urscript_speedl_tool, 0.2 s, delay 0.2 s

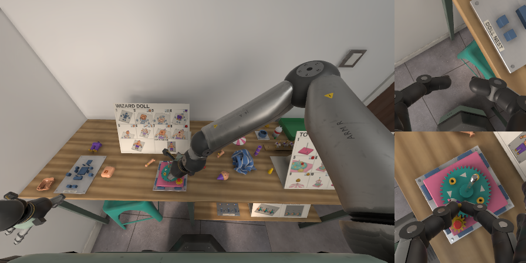R -112 567 296, -44 85 29, 46 -6 89, 0, tips 0 -10 145, 23 82 144, 0 6 146, -23 83 143. L -595 605 142, -36 89 26, 58 -1 82, 20, tips 0 20 129, 23 -103 129, 0 -18 130, -23 -103 129. Base. Head 0 46. Camera 677, 0 72 69, 100 0 0

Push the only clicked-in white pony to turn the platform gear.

speedl(in_tool([0.005, 0.054, 0.012, 0.00, 0.00, 0.00]), a=5) # right
rq_move(255) # right
set_thumb([0.000, 0.000, 0.000]) # right
set_index([0.000, 0.013, -0.011]) # right
set_middle([0.000, 0.000, 0.000]) # right
set_ring([0.000, 0.012, -0.007]) # right
speedl(in_tool([0.000, 0.000, 0.000, 0.00, 0.00, 0.00]), a=5) # left
rq_move(213) # left
set_thumb([0.000, 0.000, 0.000]) # left
set_index([0.000, 0.000, 0.000]) # left
set_middle([0.000, 0.000, 0.000]) # left
set_ring([0.000, 0.000, 0.000]) # left
set_base([0.000, 0.000, 0.00])
set_head([0.00, 0.00])
